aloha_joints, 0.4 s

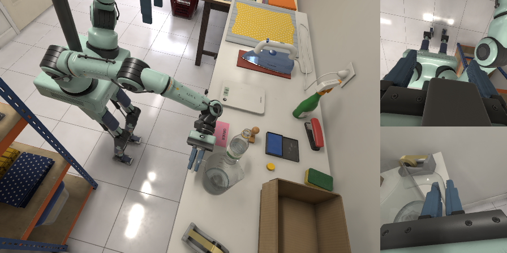R joints 0 63 -1 51 -89 92 -53, 542 -391 89, -6 -94 -33, -99 10 -10, 13. L joints -60 27 -14 54 -12 110 43, 294 -47 406, 0 0 -100, 0 -100 0, 94. Torso joints 326. Camera 526 -671 769, -4 54 -84, 97 23 10
[-1.045, 0.467, -0.247, 0.949, -0.210, 1.922, 0.742, 1.00, -0.005, 1.107, -0.014, 0.893, -1.557, 1.599, -0.924, 0.14, 0.326]

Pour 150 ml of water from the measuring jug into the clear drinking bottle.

[-1.045, 0.467, -0.247, 0.949, -0.210, 1.922, 0.742, 1.00, -0.005, 1.120, -0.015, 0.866, -1.554, 1.606, -0.935, 0.36, 0.326]
